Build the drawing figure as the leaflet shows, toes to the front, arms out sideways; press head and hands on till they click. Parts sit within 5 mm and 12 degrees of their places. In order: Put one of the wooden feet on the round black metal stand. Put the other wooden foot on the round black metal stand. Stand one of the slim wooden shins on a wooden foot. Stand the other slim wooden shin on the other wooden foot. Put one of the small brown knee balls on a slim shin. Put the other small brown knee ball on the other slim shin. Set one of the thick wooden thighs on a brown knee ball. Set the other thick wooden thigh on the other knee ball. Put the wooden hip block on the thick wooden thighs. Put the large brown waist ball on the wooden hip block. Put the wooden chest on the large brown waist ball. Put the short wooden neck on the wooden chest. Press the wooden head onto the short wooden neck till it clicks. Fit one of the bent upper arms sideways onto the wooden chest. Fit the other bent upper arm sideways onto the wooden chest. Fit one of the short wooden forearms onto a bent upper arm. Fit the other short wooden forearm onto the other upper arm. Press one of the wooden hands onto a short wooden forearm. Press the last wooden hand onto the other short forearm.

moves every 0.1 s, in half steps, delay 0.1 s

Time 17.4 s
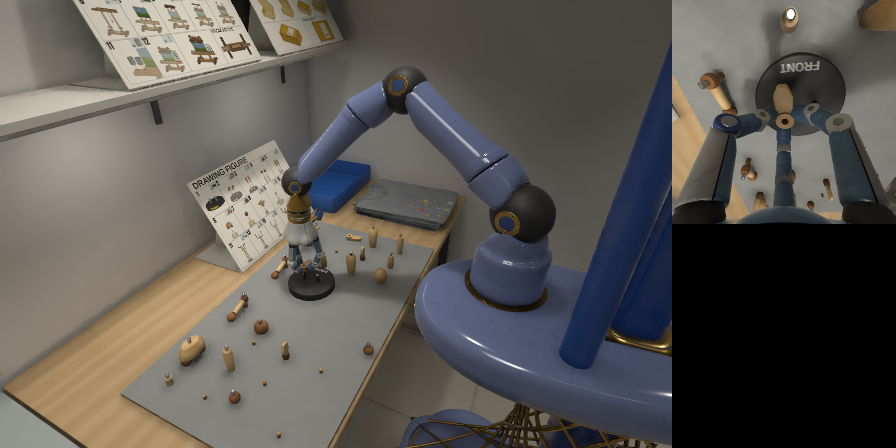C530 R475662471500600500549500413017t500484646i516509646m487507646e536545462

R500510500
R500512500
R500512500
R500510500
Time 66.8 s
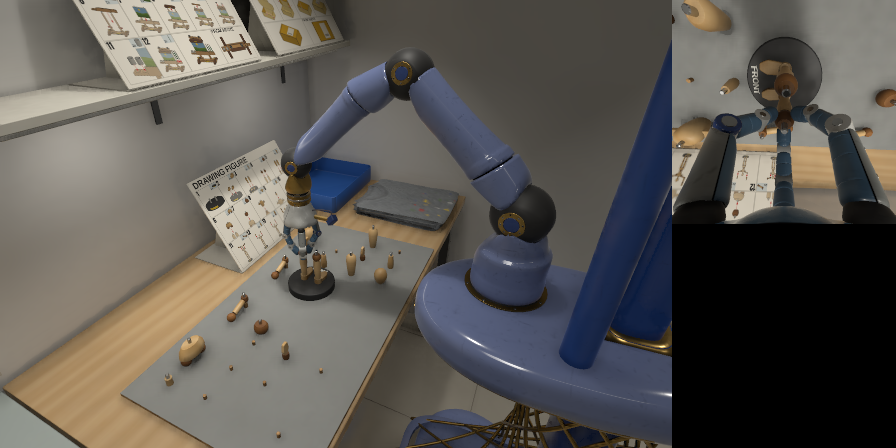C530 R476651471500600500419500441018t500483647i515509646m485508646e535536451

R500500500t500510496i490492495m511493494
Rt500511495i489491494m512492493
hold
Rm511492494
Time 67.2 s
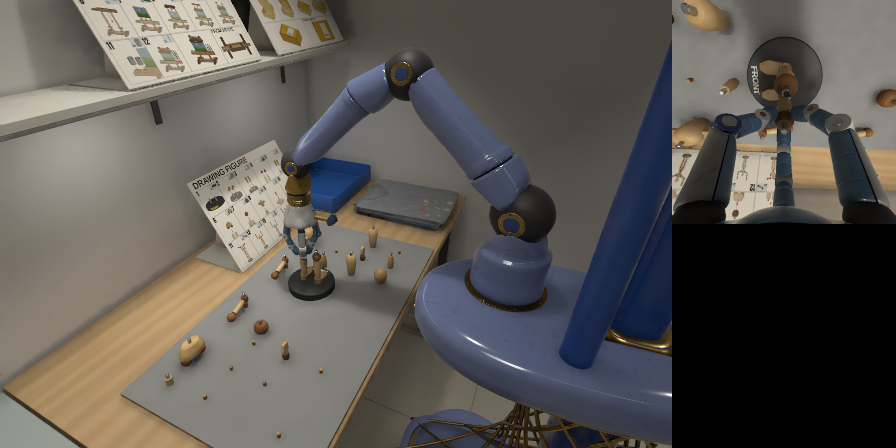C530 R476651471500600500419500441018t500483647i515508646m486508646e535536451

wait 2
R500500500t500510496i489492495m510493495
R500498500t500505498i495496498m504497498
R500496500t500499500i501500500m499500500
hold
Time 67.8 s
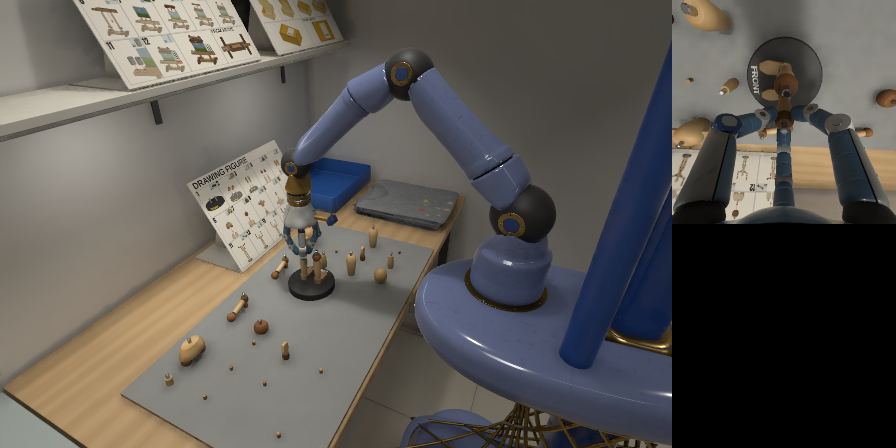C530 R476651471500600500419500441019t500483647i516508647m485508646e536536451

R502496499t500499500i501501500m499501500
R502494499t500498500i502501500m498501500
R500484500t500496499i503502499m497502499
R500474500t500491500i508505500m492505500
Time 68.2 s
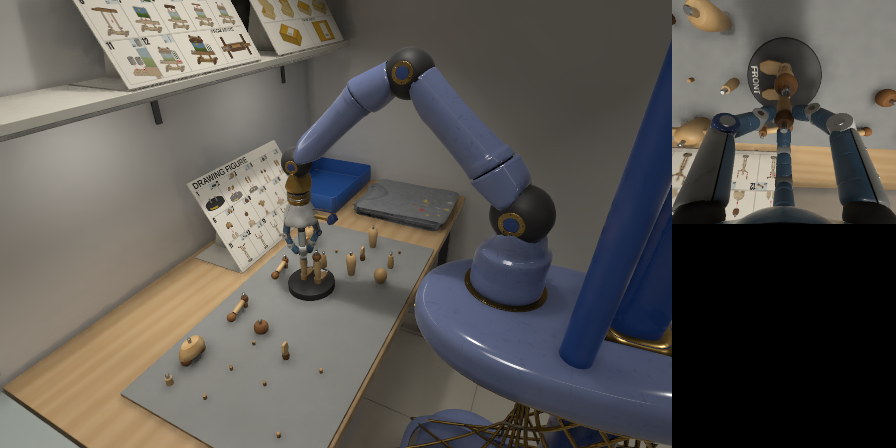C530 R476650471500600500419500441023t500481647i517509647m484509647e536535451

R500458500t500487500i511507500m488507500
R508444502500504500500
R537442510500522500500
R567452519499546498500
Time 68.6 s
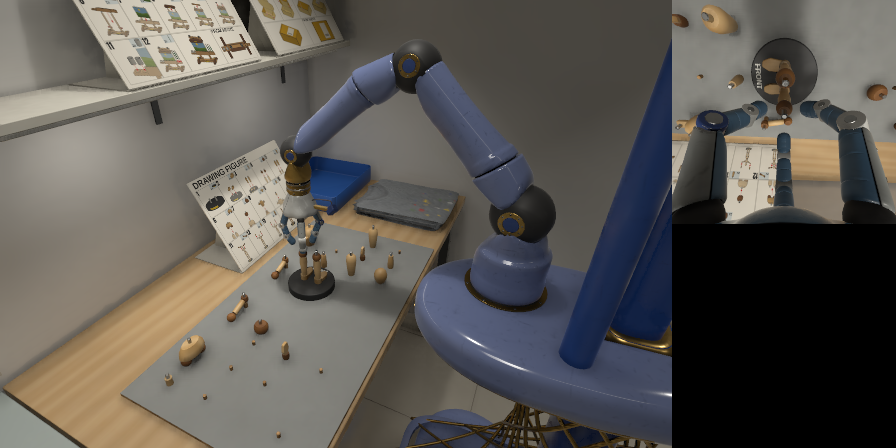C530 R477640472500600500417500444048t500467647i528516647m472516646e542529448

R582478526499564498500
R582506526499572498500
R578526526500574500500
R574536524500574500500
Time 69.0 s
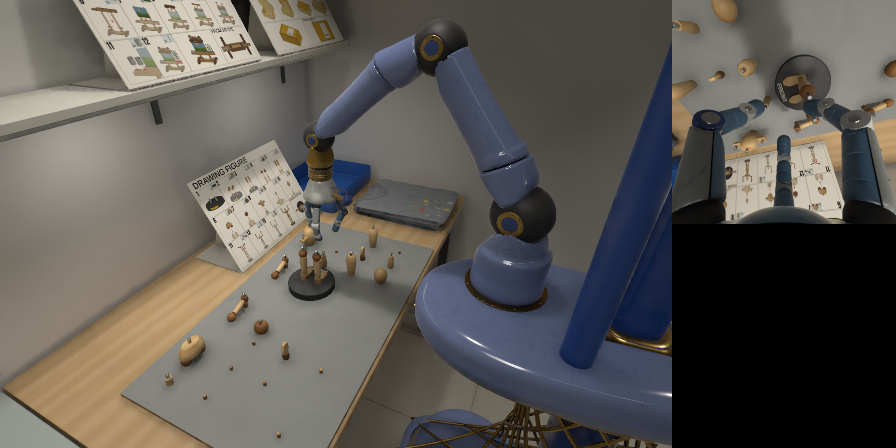C530 R492637476500600500402500480051t500467647i529517647m471517646e548523445

R568554520498570501500
R557566517499564498500
R535560511499544498500
R515544503500522500500
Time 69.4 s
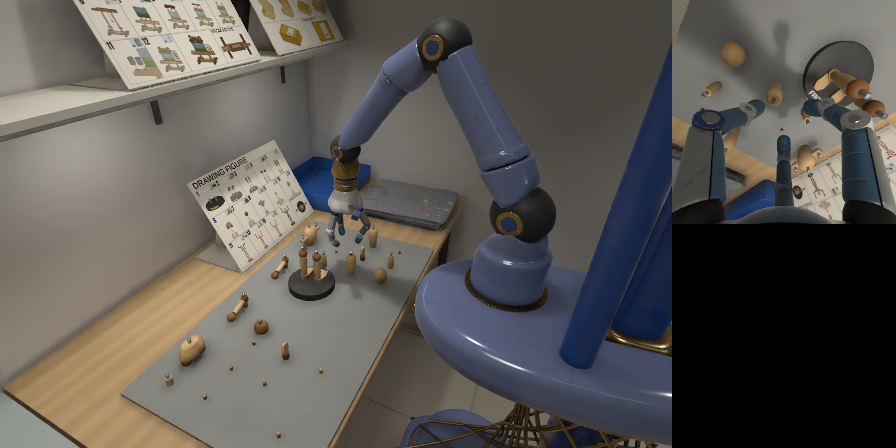C530 R506647480500600500405500531051t500467647i529517647m471517646e549524447

R504526500
R501514502500502500500
hold
R500500500
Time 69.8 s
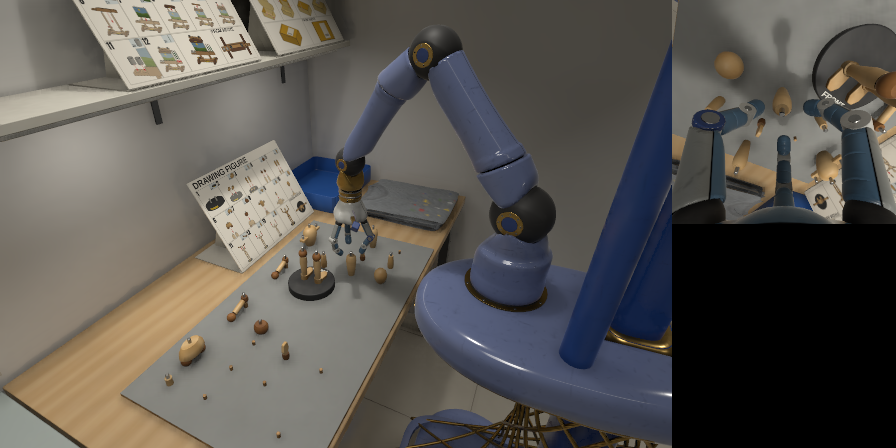C530 R508654481500600500409500541051t500466647i529517647m471517646e546526449

hold
hold
hold
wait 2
R503520501t500506500i495497500m504498500
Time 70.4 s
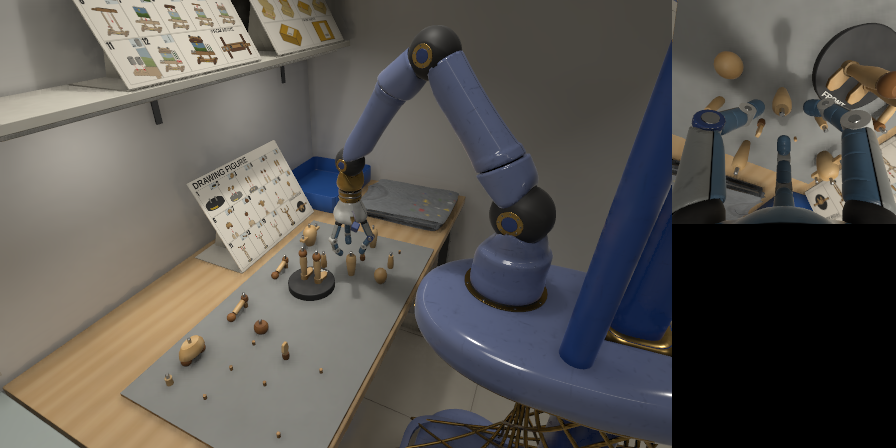C530 R508654480500600500409500541051t500466647i529517647m471517646e546526449

R505540502t500512500i490494500m509495500
R505546502t500513500i489494500m510494500
R503542501t500506500i490494500m510494500
R500530500t500505500i495497500m504498500
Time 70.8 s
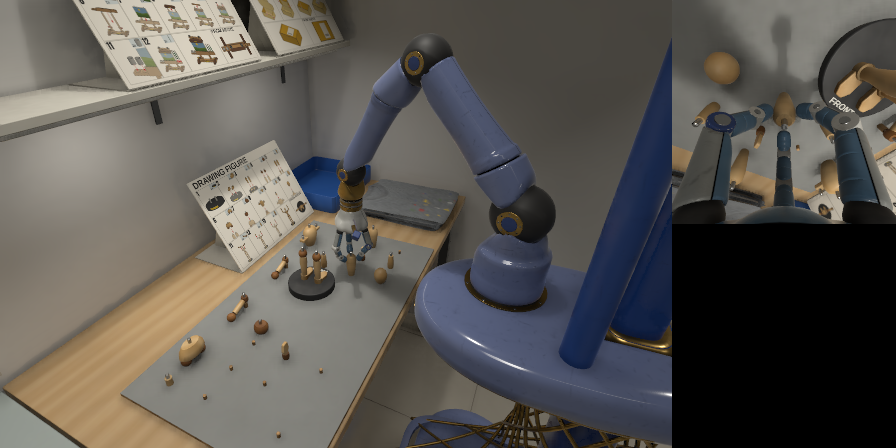C530 R509661481500600500409500541029t500479647i520511647m479512647e544530452

R500518500i497498500m504498500
R500510500t500505498i495497497m504498498
Rt500509496i489494494m509494495
Rt500511494i485492492m512492493
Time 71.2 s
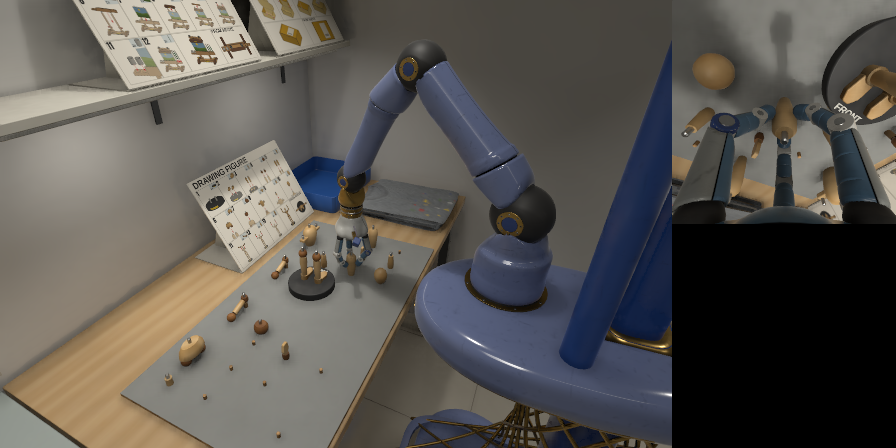C530 R509665481500600500409500540024t500481647i517510647m482510646e542533454

Rm513492494
Rm513493494
Rt500507497i491494495m509495496
R500496500
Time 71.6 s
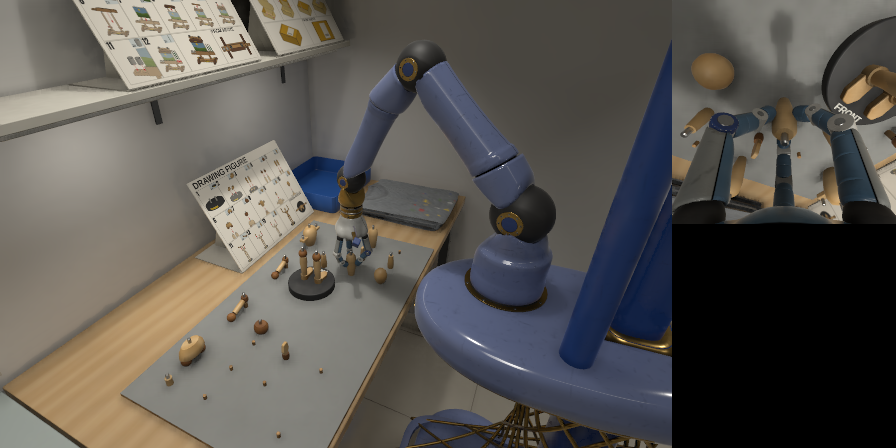C530 R509665481500600500409500540023t500481646i516510646m482510646e542533454

R500484500
R500470500
R499454498
R498438496
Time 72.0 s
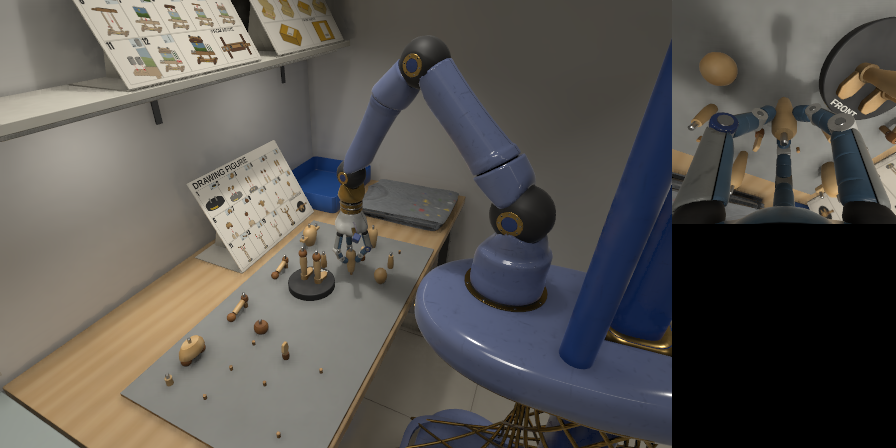C530 R509659481500600500409500541023t500481646i517510646m482510646e544529451

R483418489
R465404478
R444404464t500509497i489493495m511494495
R431414456t500510496i487492494m513494494
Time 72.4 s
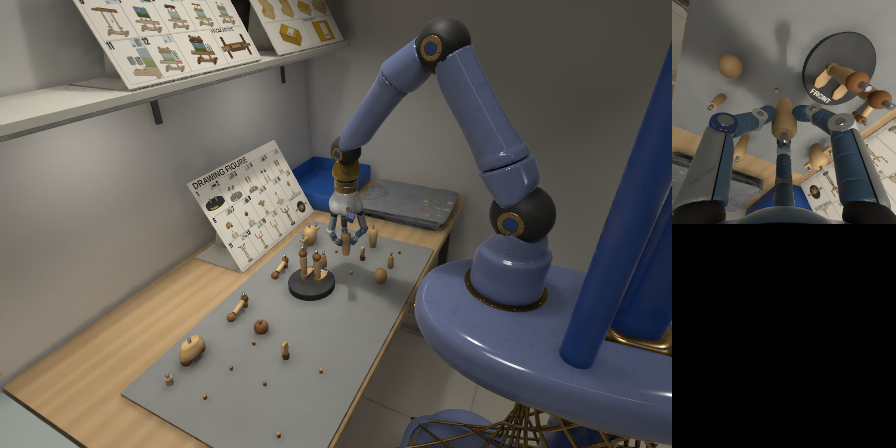C530 R504643478500600500409500541023t500481646i517510646m482510646e549523445

R422426451i487492493m513493493
R423442453
R443472465
R466502480
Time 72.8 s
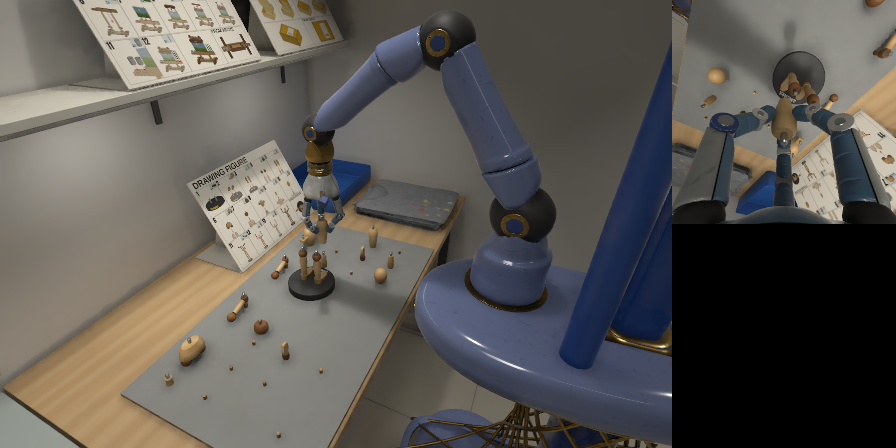C530 R488629468500600500409500541023t500481646i517510646m483510646e547520436

R486512491t500507497i491494496m509496496
R494506497
hold
R499500498
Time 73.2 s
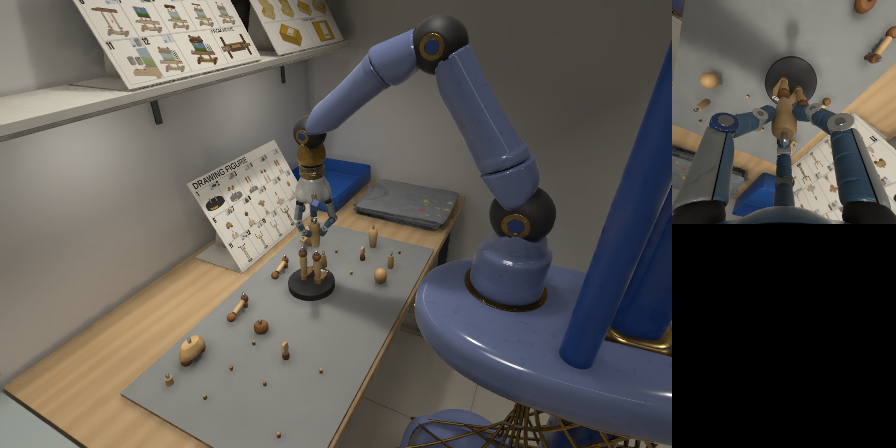C530 R486631466500600500409500541023t500481646i517510646m483510646e545521436

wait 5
R501502502
R501506502
R501510502
R503512501
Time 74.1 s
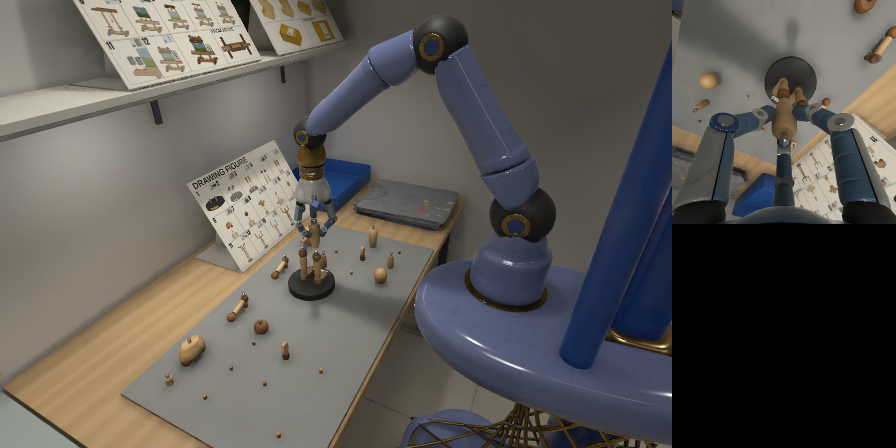C530 R486631466500600500409500541023t500481646i517510646m483510646e545522436

R503510501
R501508502
R500508500
R500508500
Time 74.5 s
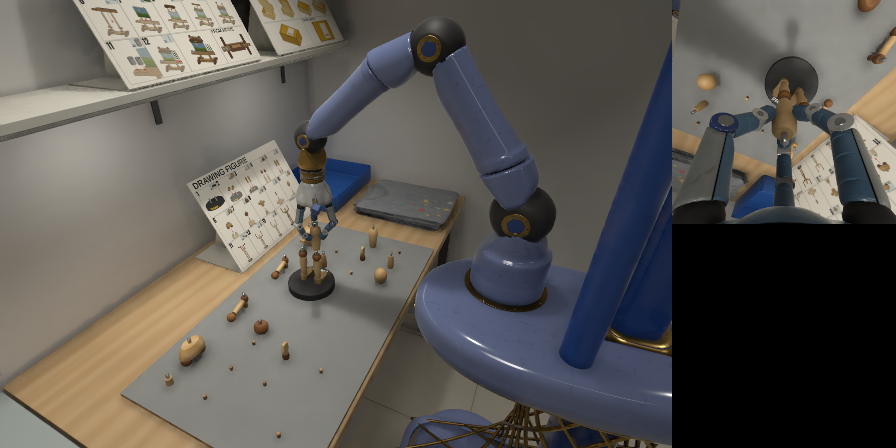C530 R486634467500600500409500541023t500481646i517510646m483510646e544522437

R500508500
R500508500
R500508500
R500510500
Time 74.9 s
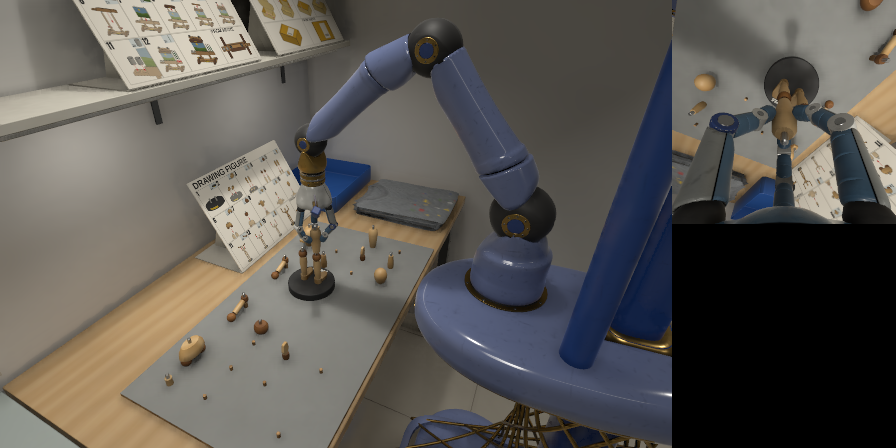C530 R486636467500600500409500541023t500481646i517510646m483510646e543523438

R500510500
R500510500
R500508500
Rt500508497i489494495m509494496
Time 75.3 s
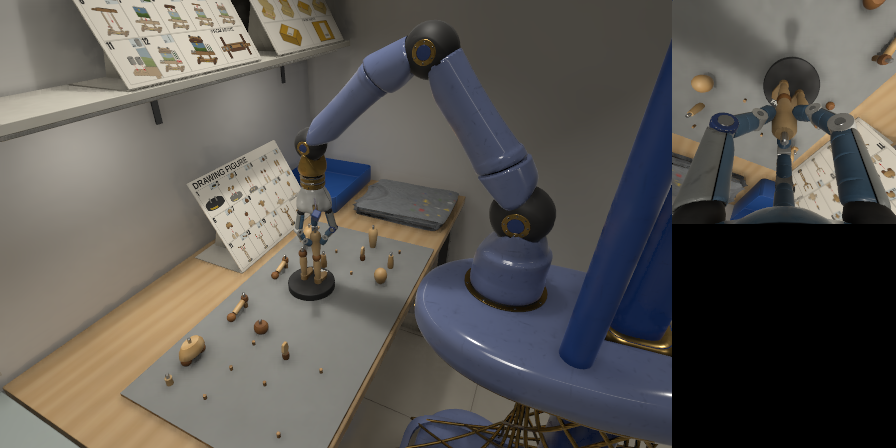C530 R486638467500600500409500541023t500481646i517510646m483510646e542524438

R500500500t500509496i487492494m511493495
hold
hold
hold
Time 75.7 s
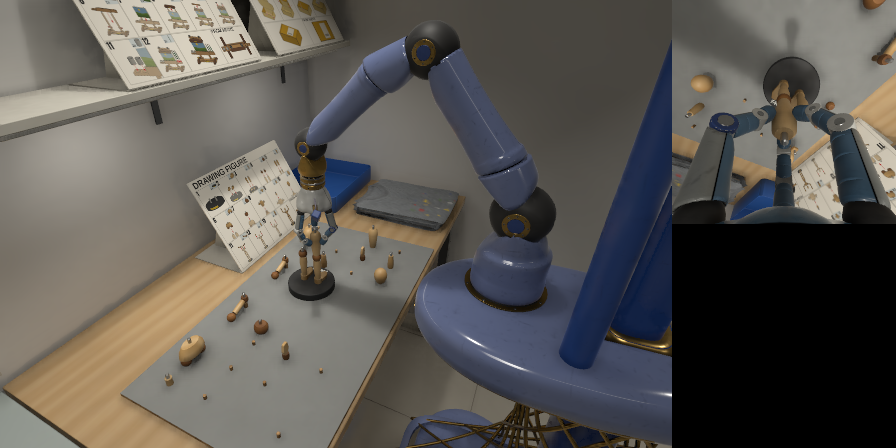C530 R486638467500600500409500541023t500481646i517510646m482510646e542524438

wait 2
R502498499t500505498i493496497m506497498
Rt500501500i499500500m501500500
R500496500t500499500i501500500m499500500
Rt500499500i501500500m499501500
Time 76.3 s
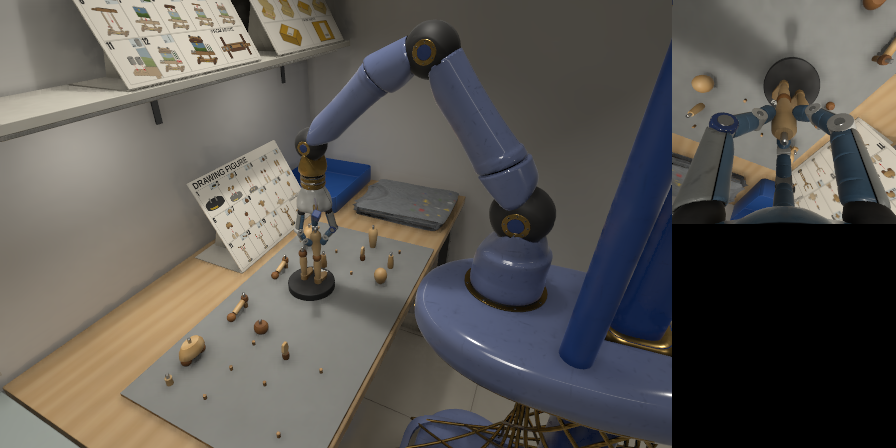C530 R486637467500600500409500541024t500480647i517510647m482510646e542523438

R500496500t500498499i502501499m499501499
R500494500t500498499m498501499
R500484500t500492500i507504500m493504500
R500474500t500489500i510506500m490506500
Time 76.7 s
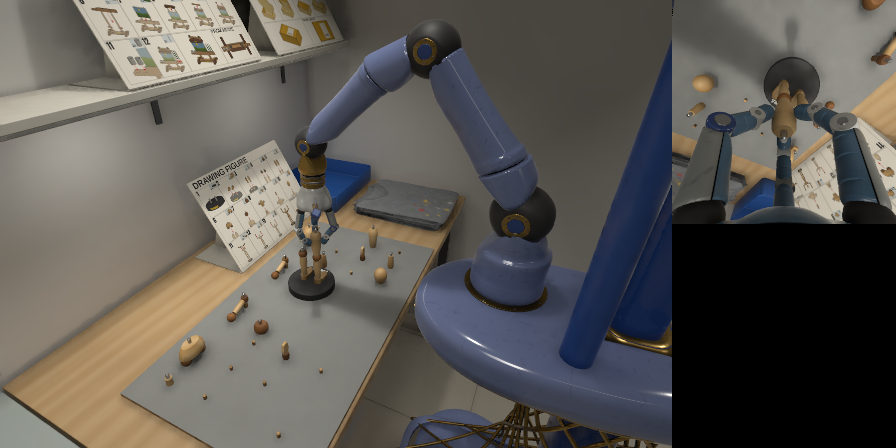C530 R486637467500600500409500541029t500478646i519511646m480511646e543523438

R500458500m493504500
R505444504t500495500m496502500
R523438526500508500500i502501500
R544444551500520500500
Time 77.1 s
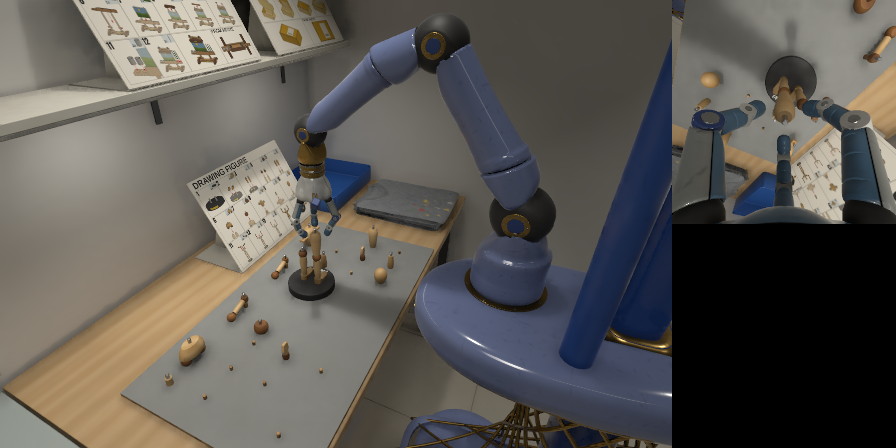C530 R486628467500600500409500541049t500467646i528517646m472516646e546520436

R560478574499532498500
R568514584499542498500
R571538589499552498500
R572544588500558500500
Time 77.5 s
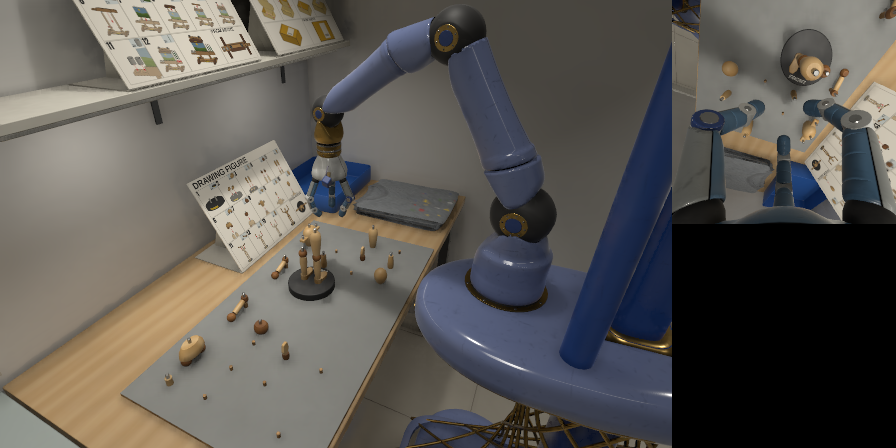C530 R498623480500600500419500559050t500467646i529517646m471516646e552518438

R571546586500560500500
R571544585502560499500
R571548585502558499500
R569554581502554499500
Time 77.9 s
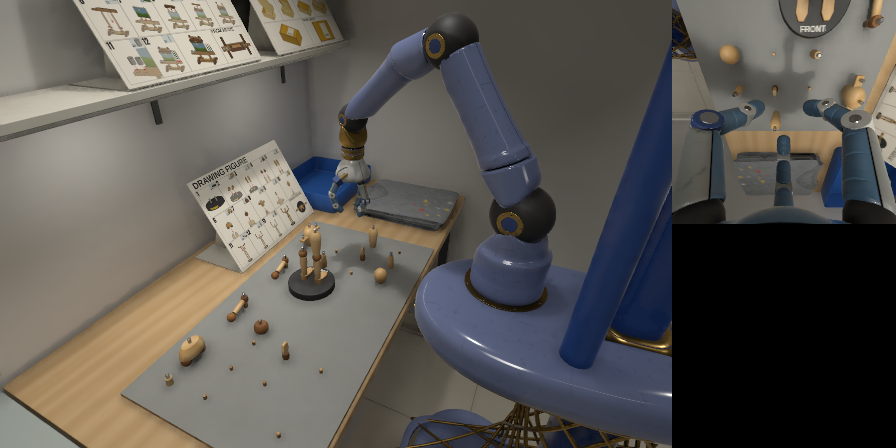C530 R513633498500600499452501587050t500467646i529517646m471516646e552522446

R559566572503546501500
R546574557503536501500
R527564533500524500500
R511546512500512500500
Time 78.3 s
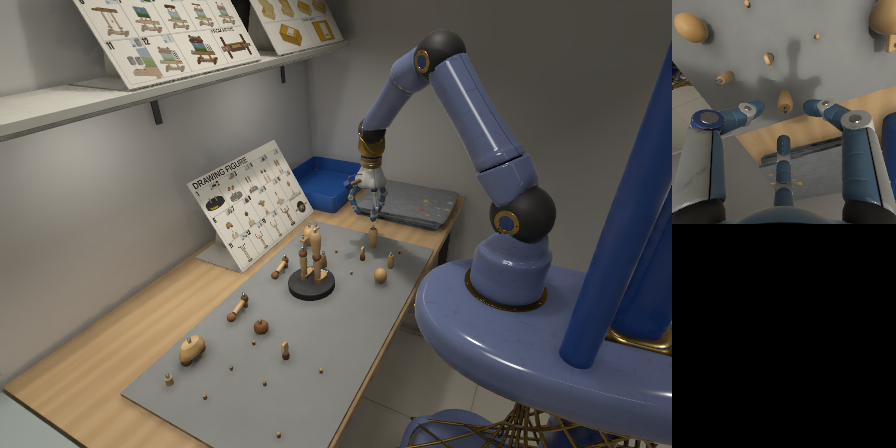C530 R525646513500600500484500599050t500467646i529517646m471516646e550530458

R502526504
R500512500
hold
hold
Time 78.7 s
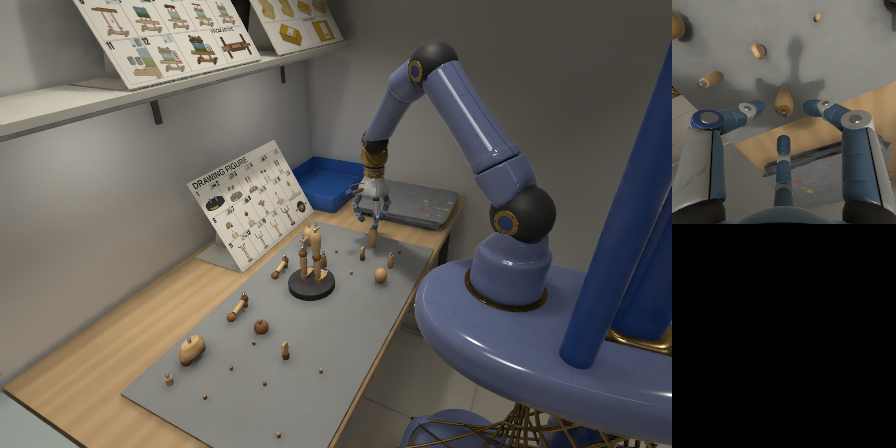C530 R527653515500600499489501599050t500467646i529517646m471516646e549534461

hold
hold
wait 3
R504520503t500505500i496497500m504498500
R506542503t500511500i491495500m509496500
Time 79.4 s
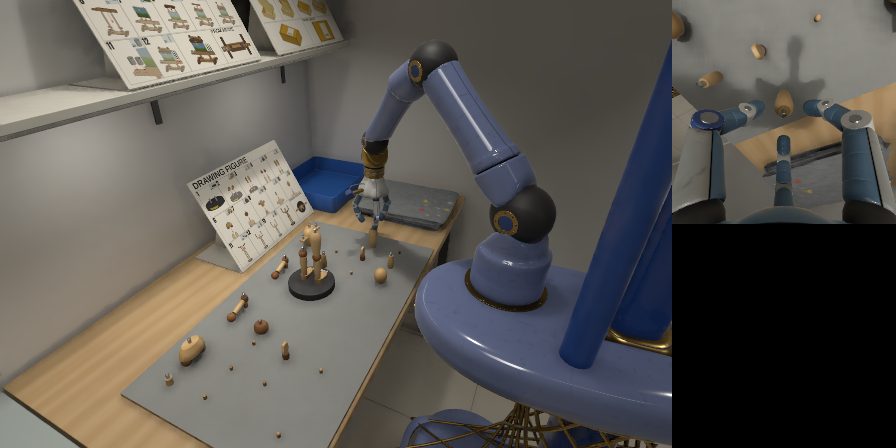C530 R527653515500600500489500599050t500467646i529517646m471516646e549533461

R504552503t500511500i490494500m509495500
R501546502t500511500i490494500m509495500
R501534502t500505500i496498500m503498500
R501520502t500504500i496498500m503498500
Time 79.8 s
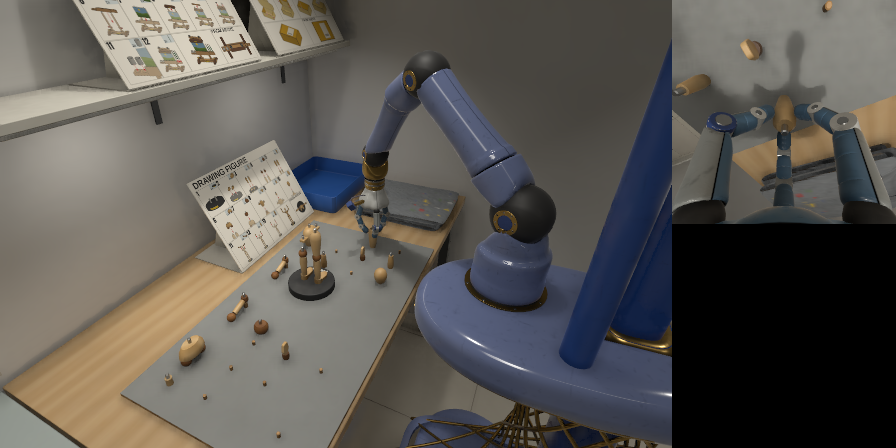C530 R528664516500600499489501599026t500480647i518511647m481511646e547540466

R502510499t500502499i496498498m503498499
Rt500507497i491495495m508495496
Rt500510495i486492493m513493494
Rt500510495m513493493
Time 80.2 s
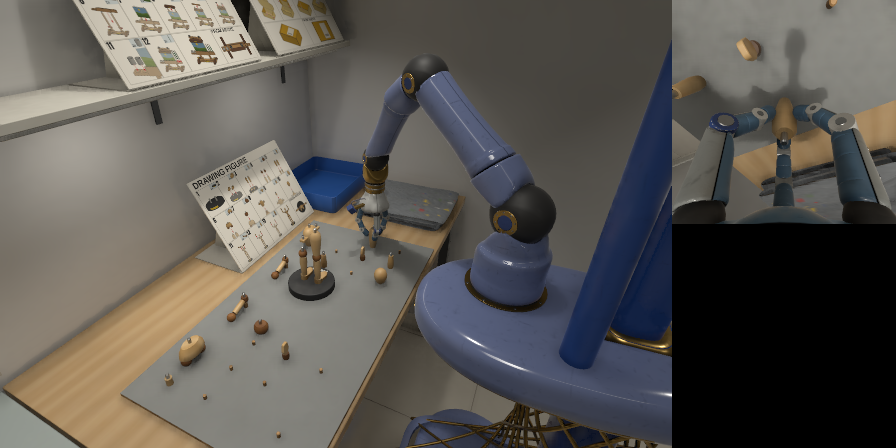C530 R528665516500600500489500599024t500481646i517510646m482510646e547540467

Rm513493494
hold
R500496500
R500484500
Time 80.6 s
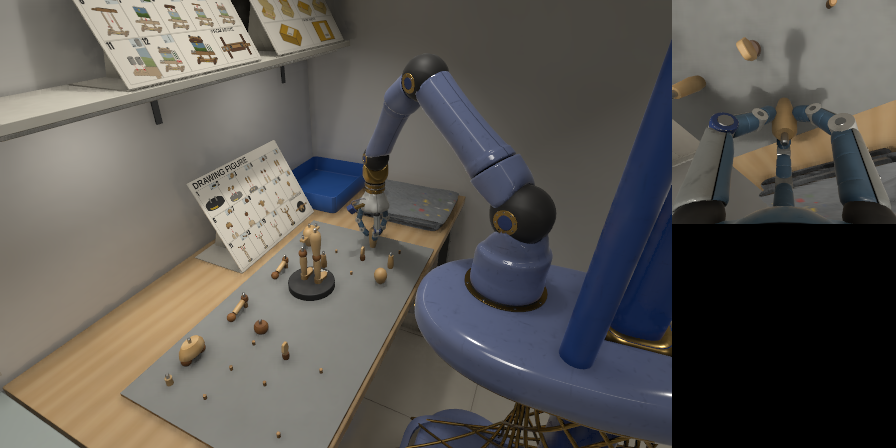C530 R528665516500600500489500599023t500481646i517510646m482510646e547540467

R499470498
R491454496
R479444491
R449440477
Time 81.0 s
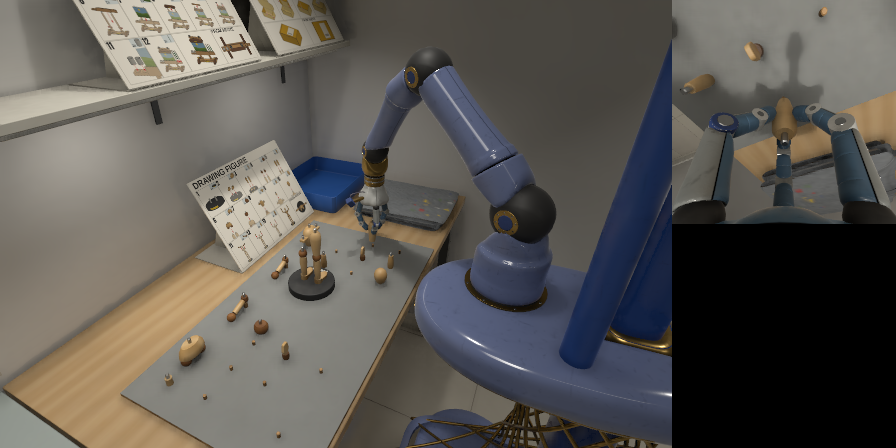C530 R526658515500600500489500599023t500481646i517510646m482510646e548537464

R419440464
R399444456
R396450454
R395452452
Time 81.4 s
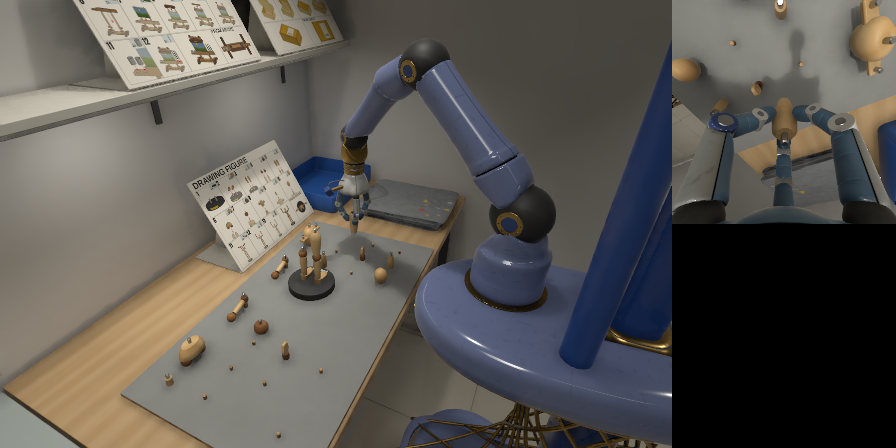C530 R509646508500600500489500599023t500481646i517510646m482510646e543532455

R394452450
R396452447
R401452442
R414452428
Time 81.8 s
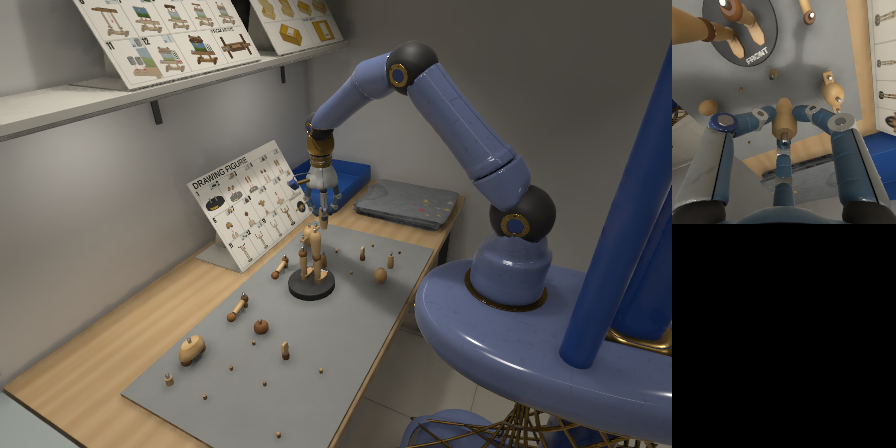C530 R487636498501600500489500599023t500481646i517510646m482510646e536532447

R433456413498500501500
R464466399
R490482397
R501502427
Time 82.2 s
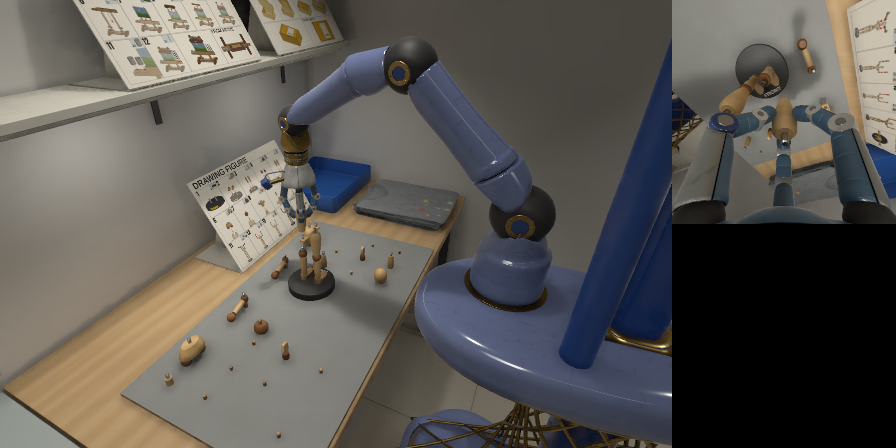C530 R475628479500600500489500599023t500481646i517510646m482510646e533530437

R502520462i489492494m513494494
R501522486
R501512493
hold
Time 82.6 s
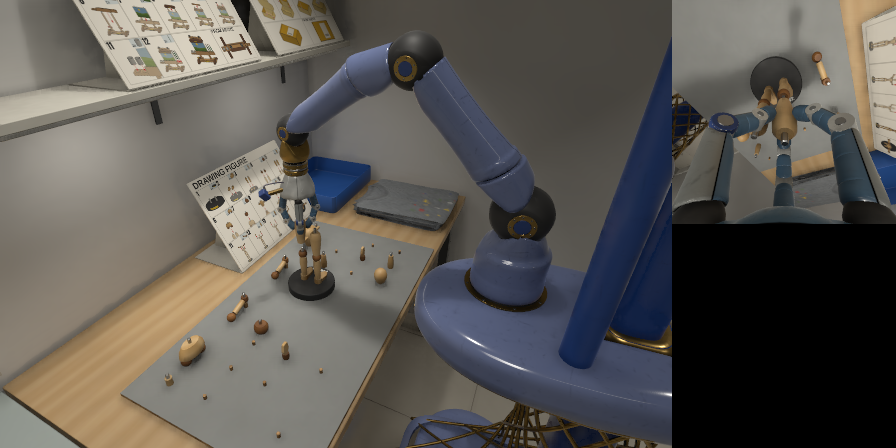C530 R476631471500600500489500599023t500481646i517510646m482510646e534527432

hold
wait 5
R501502502
R501506502
R504510503
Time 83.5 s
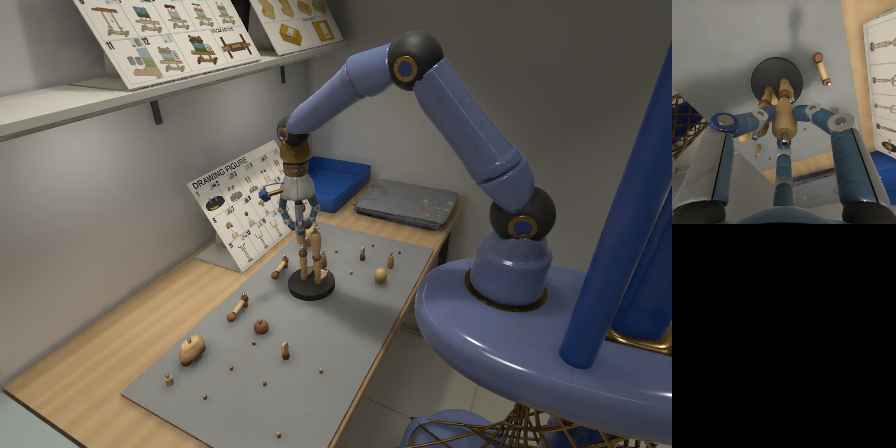C530 R476631471500600500489500599023t500481646i517510646m482510646e534527432

R504512503
R501510502
R501508502
R500508500
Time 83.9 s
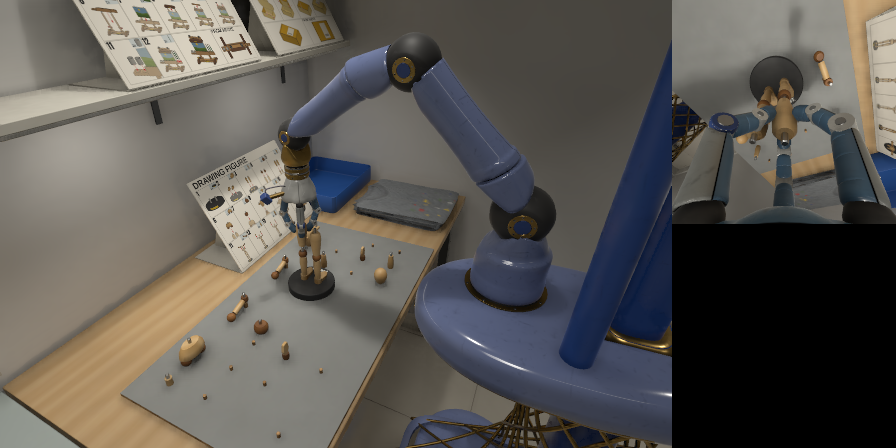C530 R476633471500600499489501599023t500481646i517510646m482510646e534528433

R500508500
R500508500
R500508500
R500510500
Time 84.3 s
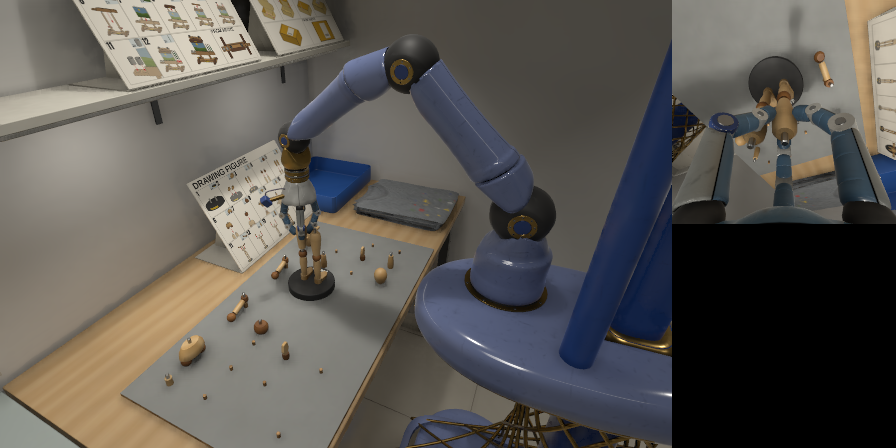C530 R476635471500600499489501599023t500481646i517510646m482510646e533529433

R500510500
R500510500
R502510499
R502508499
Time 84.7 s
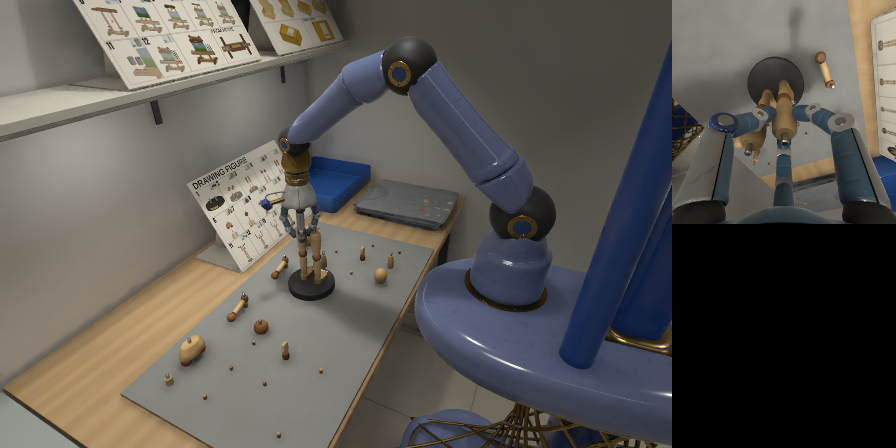C530 R476637471500600499489501599023t500481646i517510646m482510646e532529434

R500500500
hold
hold
hold
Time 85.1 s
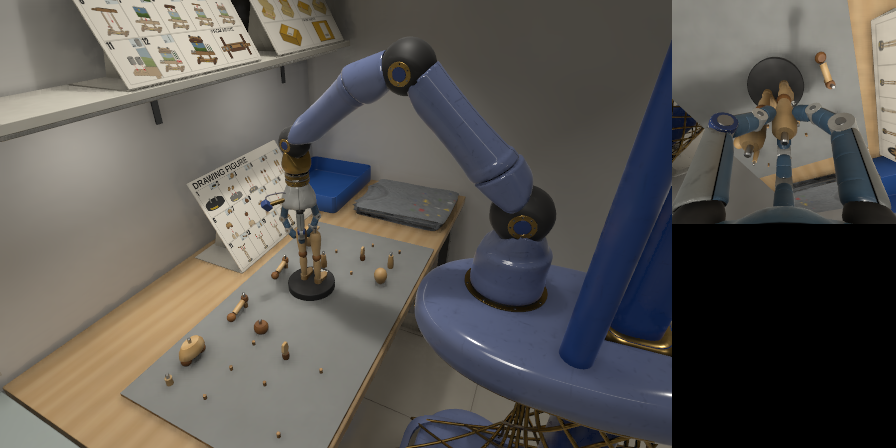C530 R476638471500600500489500599023t500481646i517509646m483510645e532529434

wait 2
Rt500509496m511494494
R500498500t500504499i494497498m506497498
Rt500499500i500500501m500500501
R501496502i501500500m499501500
Rt500499499i501501499
R500496500t500498499i502501499m499501499
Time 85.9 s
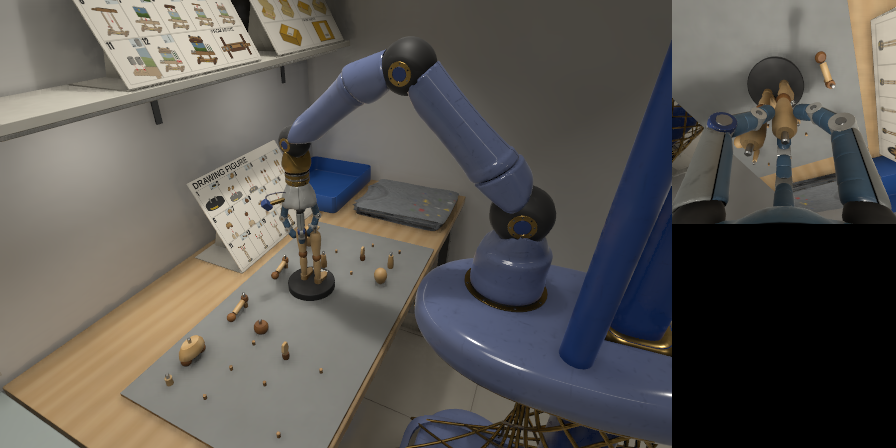C530 R476637472500600500489501599027t500479646i519510647m481511646e532529434

R500494500t500497500i503502500m497501500
R500484500t500490500i508505500m492505500
R502474499t500485501i512507501m487507501
R502460499t500483501i515509501m484509501
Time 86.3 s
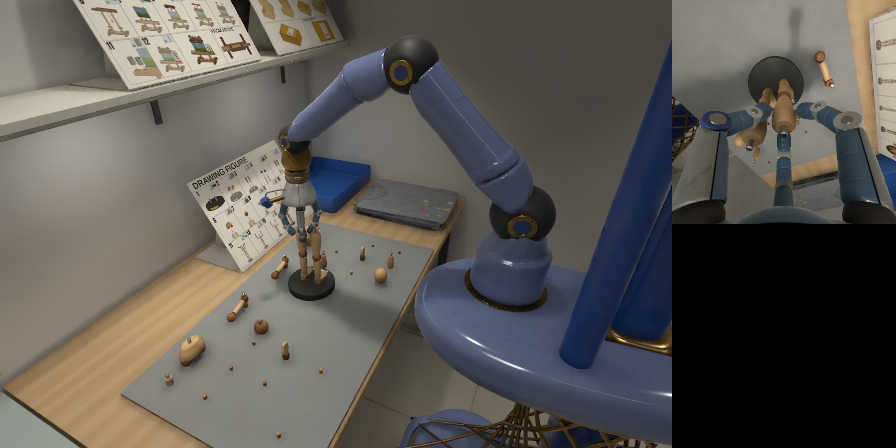C530 R476634472500600500489500599045t500469646i526515646m474515646e533528433

R500450500i511507500m489506500
R498450501t500494500m494503500
R500458500m498501500
R502474499t500499500
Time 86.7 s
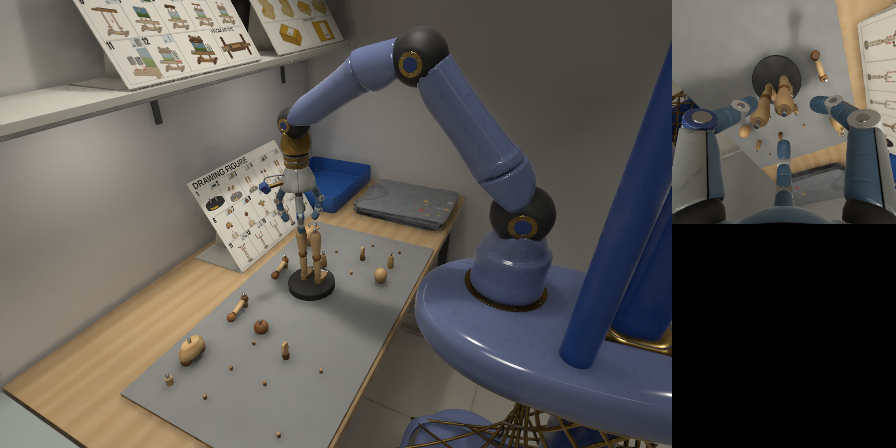C530 R476625472500600500489500599068t500458647i536521647m463521646e536526432

hold
hold
hold
B503501500
